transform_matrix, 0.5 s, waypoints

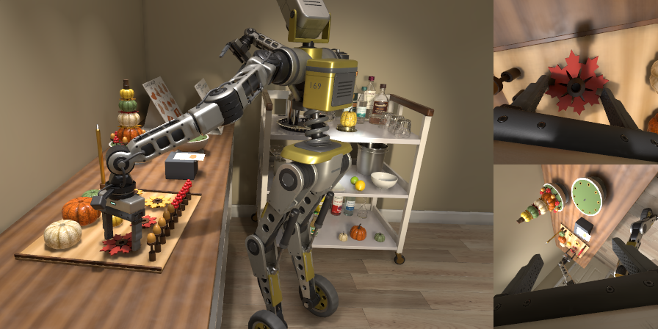R 557 -97 395, -12 75 -65, -26 -65 -71, 110. L 8 758 33, -1 7 -100, 96 29 1, 84. Base. Camera -742 1089 520, 66 -67 -34, -71 -71 4
right matrix: 0.957 -0.263 -0.121 0.557 -0.085 -0.654 0.751 -0.097 -0.277 -0.709 -0.649 0.395; gripper: 0.110
left matrix: -0.292 0.956 -0.013 0.008 0.954 0.292 0.068 0.758 0.069 0.008 -0.998 0.033; gripper: 0.084
base: 0.000 0.000 0.000

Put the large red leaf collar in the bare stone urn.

right matrix: 0.957 -0.263 -0.121 0.557 -0.084 -0.654 0.752 -0.097 -0.277 -0.709 -0.648 0.395
left matrix: -0.093 0.996 0.001 0.043 0.993 0.093 0.071 0.729 0.071 0.008 -0.997 0.077; gripper: 0.083
